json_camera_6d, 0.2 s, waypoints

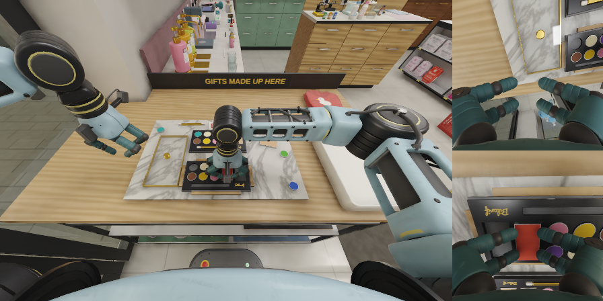R 4 79 514, 0 62 79, -100 0 0, 24, tips 19 -20 109, 19 20 109, -19 20 109, -19 -20 109. L -261 1 401, 0 61 79, 98 16 -12, 26, tips 19 21 109, 19 -21 109, -19 -21 109, -19 21 109. Base. Head 0 52. Camera 475, 0 -61 -79
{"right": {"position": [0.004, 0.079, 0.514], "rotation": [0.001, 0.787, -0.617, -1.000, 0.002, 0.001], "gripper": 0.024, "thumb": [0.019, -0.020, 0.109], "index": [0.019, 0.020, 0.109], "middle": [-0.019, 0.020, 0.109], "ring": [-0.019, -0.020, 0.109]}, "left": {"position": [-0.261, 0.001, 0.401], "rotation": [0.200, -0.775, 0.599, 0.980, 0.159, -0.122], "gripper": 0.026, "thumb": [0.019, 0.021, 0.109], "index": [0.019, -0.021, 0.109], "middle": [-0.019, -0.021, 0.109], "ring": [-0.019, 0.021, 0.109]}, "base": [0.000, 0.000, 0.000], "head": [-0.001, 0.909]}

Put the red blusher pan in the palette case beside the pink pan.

{"right": {"position": [0.004, 0.078, 0.512], "rotation": [0.001, 0.788, -0.616, -1.000, 0.002, 0.002], "gripper": 0.021, "thumb": [0.019, -0.020, 0.108], "index": [0.019, 0.020, 0.109], "middle": [-0.019, 0.020, 0.109], "ring": [-0.019, -0.019, 0.109]}, "left": {"position": [-0.261, 0.001, 0.401], "rotation": [0.200, -0.775, 0.599, 0.980, 0.159, -0.121], "gripper": 0.026, "thumb": [0.019, 0.021, 0.109], "index": [0.019, -0.021, 0.109], "middle": [-0.019, -0.021, 0.109], "ring": [-0.019, 0.021, 0.109]}, "base": [0.000, 0.000, 0.000], "head": [-0.001, 0.909]}
